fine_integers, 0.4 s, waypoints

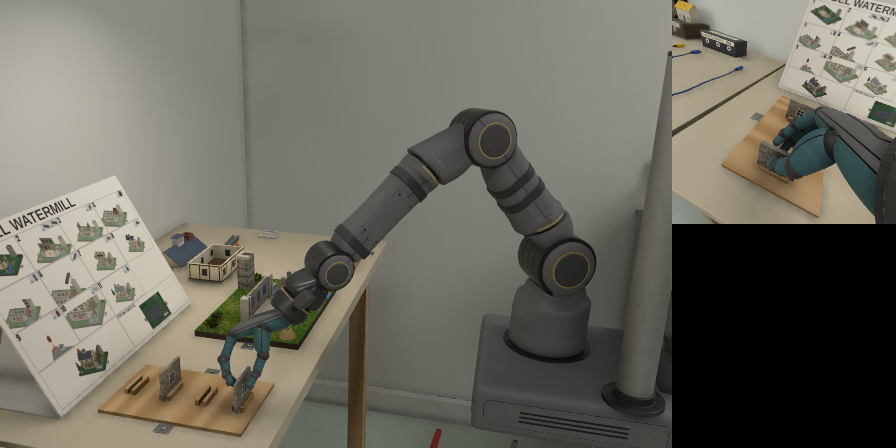R 511 316 50, 0 51 -86, 100 1 0, 16, tips 13 26 105, 20 54 105, 6 54 105. Base. Camera 155 1111 566, 25 -92 -30, -97 -26 1
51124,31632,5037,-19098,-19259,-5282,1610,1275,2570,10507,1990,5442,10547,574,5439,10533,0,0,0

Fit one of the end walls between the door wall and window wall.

51122,31633,5041,-19098,-19261,-5287,14,1281,3524,10509,1991,4624,10551,574,4667,10536,7,-10,0
